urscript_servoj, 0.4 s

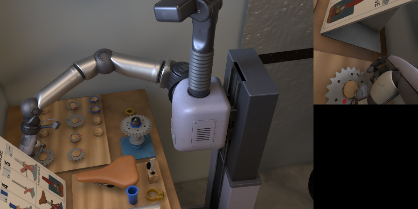R joints 102 22 60 63 -58 -53 -27, 603 -59 42, -14 -21 -97, 54 80 -25, 26, tips 13 13 91, 13 66 91, 6 37 62, -8 34 56. Torso joints 699. Base. Camera 274 850 1044, -8 -75 -65, -99 11 -1
servoj([1.7718, 0.3926, 1.0553, 1.0918, -1.0101, -0.9247, -0.4692])
rq_move(173)
set_thumb([0.013, 0.013, 0.091])
set_index([0.013, 0.066, 0.091])
set_middle([0.006, 0.037, 0.062])
set_ring([-0.008, 0.034, 0.056])
set_torso([0.699])
set_base([0.000, 0.000, 0.0000])

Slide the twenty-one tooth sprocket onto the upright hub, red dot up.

servoj([1.7297, 0.3243, 1.0313, 1.0046, -1.0084, -0.9503, -0.4797])
rq_move(174)
set_thumb([0.013, 0.012, 0.090])
set_index([0.013, 0.065, 0.091])
set_base([0.000, 0.000, 0.0001])
